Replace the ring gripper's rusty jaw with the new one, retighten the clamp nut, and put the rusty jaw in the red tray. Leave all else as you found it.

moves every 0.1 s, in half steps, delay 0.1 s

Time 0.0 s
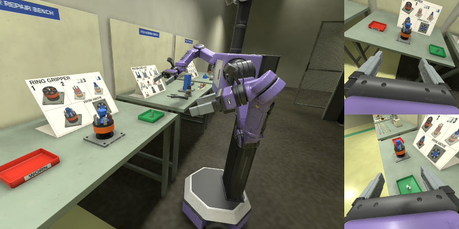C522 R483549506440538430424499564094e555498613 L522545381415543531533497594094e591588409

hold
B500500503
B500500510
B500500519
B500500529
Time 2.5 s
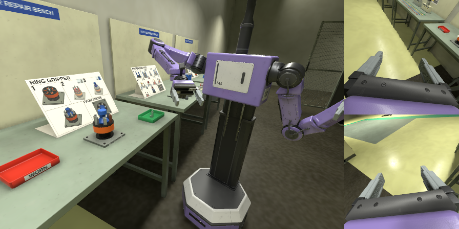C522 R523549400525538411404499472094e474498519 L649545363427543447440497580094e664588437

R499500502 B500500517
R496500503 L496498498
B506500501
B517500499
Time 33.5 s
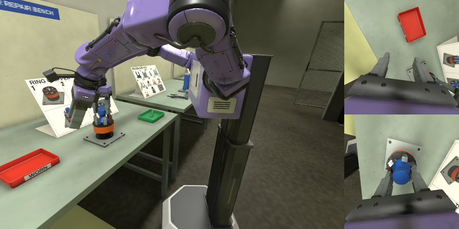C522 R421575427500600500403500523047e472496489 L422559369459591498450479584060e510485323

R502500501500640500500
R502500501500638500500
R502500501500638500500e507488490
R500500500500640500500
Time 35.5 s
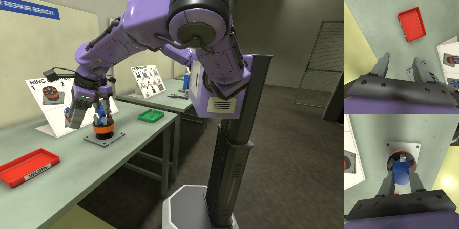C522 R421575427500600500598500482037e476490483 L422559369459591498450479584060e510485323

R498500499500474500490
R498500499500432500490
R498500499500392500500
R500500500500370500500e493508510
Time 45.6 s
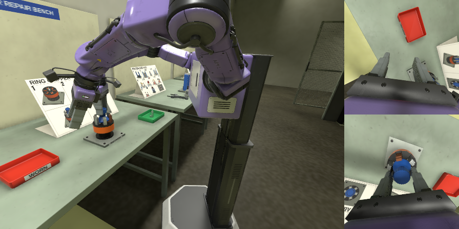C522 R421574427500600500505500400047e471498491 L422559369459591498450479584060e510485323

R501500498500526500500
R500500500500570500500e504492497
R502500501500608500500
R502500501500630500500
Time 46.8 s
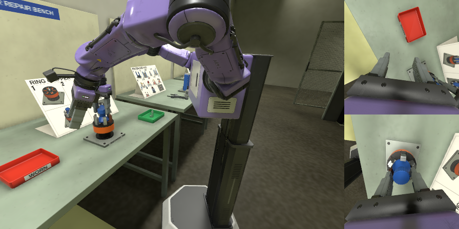C522 R421574427500600500403500523047e472496489 L422559369459591498450479584060e510485323

R500500500500640500500
R500500500500638500500e506488492
R500500500502638501500
R502500501500638500500
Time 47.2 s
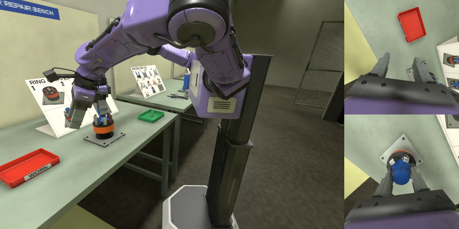C522 R421574427500600500459500591047e473494488 L422559369459591498450479584060e510485323

R502498501500640500500
R500498500500640500500
R500500500500640500500
R500500500500640500500
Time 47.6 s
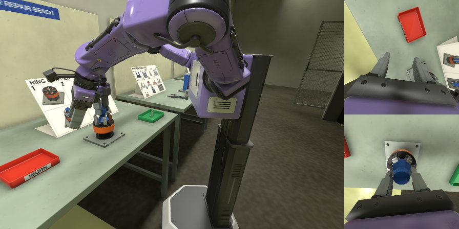C522 R421574427500600500530500595047e474493487 L422559369459591498450479584060e510485323

R500500500500640500500e509486486
R500500500500640500500
R500500500500640500500
R502500501500640500500
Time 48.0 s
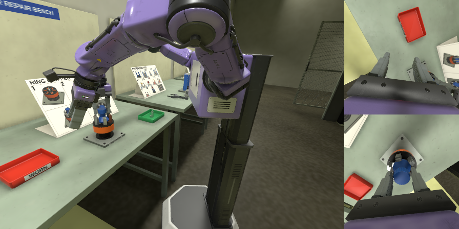C522 R421574427500600500590500543047e475491485 L422559369459591498450479584060e510485323

R500498500500614500500
R500498500500570500500
hold
hold
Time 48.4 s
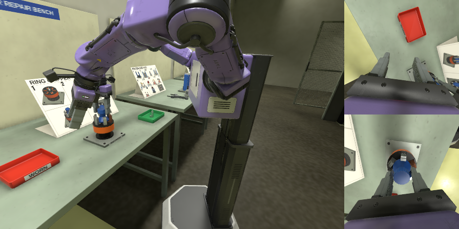C522 R421574427499600500599501484047e476490484 L422559369459591498450479584060e510485323

R499500502501502498460
R501500503500500500460
R499500502500500500463
hold
R499500502500476500500
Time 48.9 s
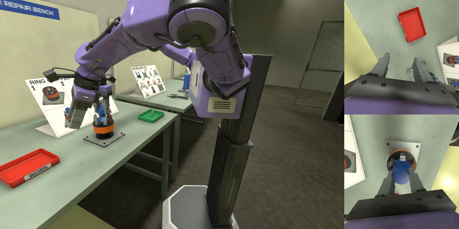C522 R421574427500600500598500482037e476490484 L422559369459591498450479584060e510485323

R499500502500432500500
R499500502500392500500
R499500502500370500500e494508508
R499500502500362500500
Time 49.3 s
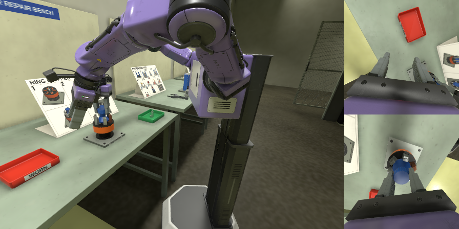C522 R421574427500600500599500513037e475491485 L422559369459591498450479584060e510485323

R499500502500360500500
R499500502500360500500
R499500502500362500500
R499500502500362500500
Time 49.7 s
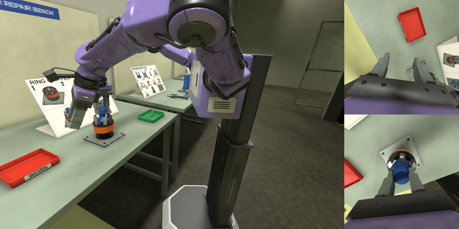C522 R421574427500600500558500581037e474492487 L422559369459591498450479584060e510485323

R499500502500360500500
R499500502500360500500e497506505
R499500502500360500500
R499500502500360500500
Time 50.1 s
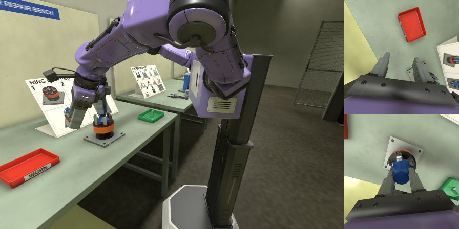C522 R421574427500600500470500595037e473494488 L422559369459591498450479584060e510485323

R499500502500360500500
R499500502500360500500
R499498502500360500500
R500498500500360500500
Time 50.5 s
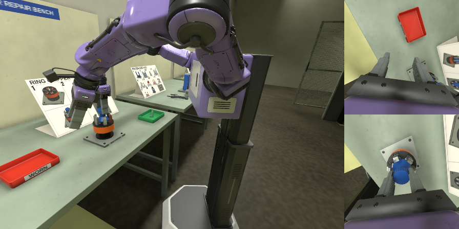C522 R421574427500600500410500543037e472496489 L422559369459591498450479584060e510485323

R500498500500360500500e499502502
R500496500500362500500
R500496500500360500500
R500496500500360500500
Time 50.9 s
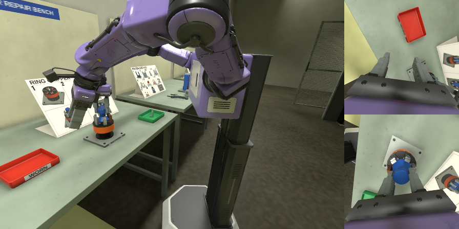C522 R421574427500600500407500463037e472497490 L422559369459591498450479584060e510485323

R500496500500360500500
R500498500500362500500
R500498500500362500500
R500496500500386500500
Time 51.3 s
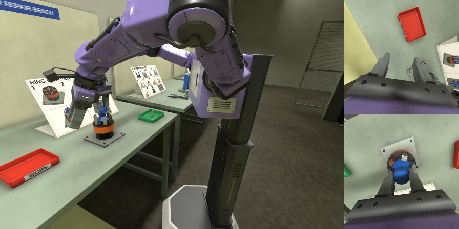C522 R421573427500600500464500407037e471498491 L422559369459591498450479584060e510485323

R500496500500428500500
hold
hold
hold
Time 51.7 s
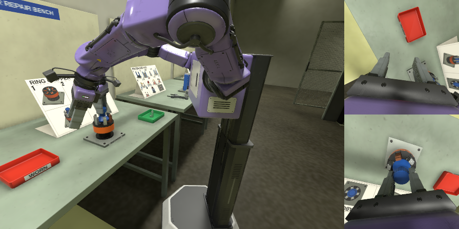C522 R421573427500600500504500400037e471498491 L422559369459591498450479584060e510485323

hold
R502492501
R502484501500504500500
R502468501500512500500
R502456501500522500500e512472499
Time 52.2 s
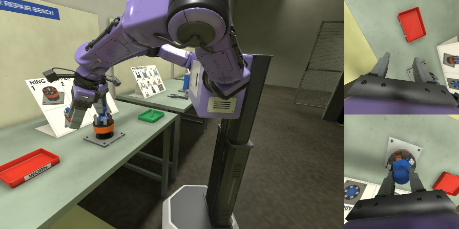C522 R421572427500600500504500400037e471498491 L422559369459591498450479584060e510485323

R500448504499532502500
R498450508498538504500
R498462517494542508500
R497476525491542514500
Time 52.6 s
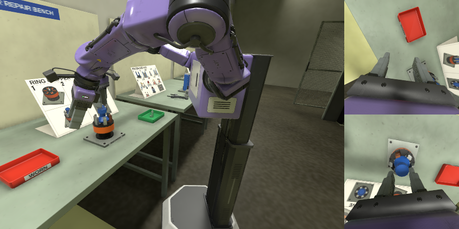C522 R421563428498600499485499401039e474492493 L422559369459591498450479584060e510485323

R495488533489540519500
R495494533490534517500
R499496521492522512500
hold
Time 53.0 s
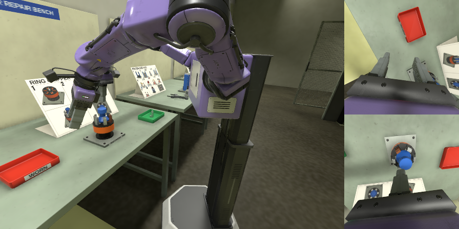C522 R420561433488599495464491407000e475488502 L422559370459591498450479584060e510485323

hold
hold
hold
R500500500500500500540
